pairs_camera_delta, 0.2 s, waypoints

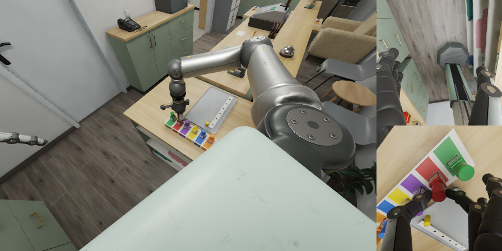R -53 -54 756, -2 49 87, -33 -83 46, 18, tips 0 -20 144, 23 77 145, 0 16 146, -23 77 145. L -481 85 330, 0 54 84, 79 -52 34, 126, tips 0 76 145, 23 -74 147, 0 -74 147, -23 -74 147. Base. Head -38 57. Camera 1577, 0 -54 -84

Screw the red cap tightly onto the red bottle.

R: position x=+0 y=+0 z=+0 rotation rx=+0.2 ry=+0.1 rz=-0.5 grip=-1 thumb thumb_x=+0 thumb_y=-1 thumb_z=+0 index index_x=+0 index_y=+1 index_z=+0 middle middle_x=+0 middle_y=+1 middle_z=+1 ring ring_x=+0 ring_y=+0 ring_z=+0 | L: position x=+0 y=+0 z=+0 rotation rx=+0.0 ry=-0.1 rz=+0.0 | base forward=+0 left=+0 turn_left=+0.0
